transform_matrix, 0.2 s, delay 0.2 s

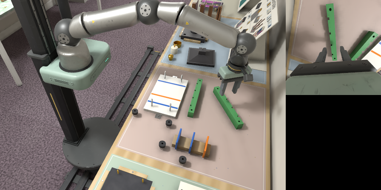R 753 4 84, 0 0 -100, -85 -53 0, 45. Camera 661 -758 754, -25 66 -71, 94 33 -2
matrix: 0.526 -0.851 -0.002 0.753 -0.851 -0.526 0.000 0.004 -0.001 0.002 -1.000 0.084; gripper: 0.045

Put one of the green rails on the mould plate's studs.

matrix: 0.526 -0.851 -0.002 0.753 -0.851 -0.526 0.000 0.005 -0.001 0.002 -1.000 0.065
